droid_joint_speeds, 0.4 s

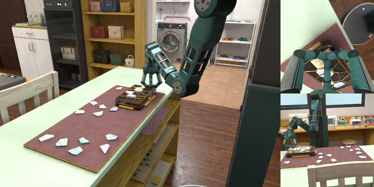R joints 31 11 111 -21 -87 -152, 400 -239 53, 0 -1 -100, -43 90 -1, 1, tips 0 -10 134, 7 4 134, -7 4 134. Torso joints 648. Base. Camera -40 799 506, 40 -83 -40, -90 -44 0

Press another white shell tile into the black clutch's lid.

[-0.32, 0.10, 0.13, -0.28, -0.33, 0.29, 0.72, 0.000, -0.044, 0.008, 0.041, 0.025, 0.005, -0.042, 0.023, 0.005, 0.001, 0.000, 0.000, 0.000]
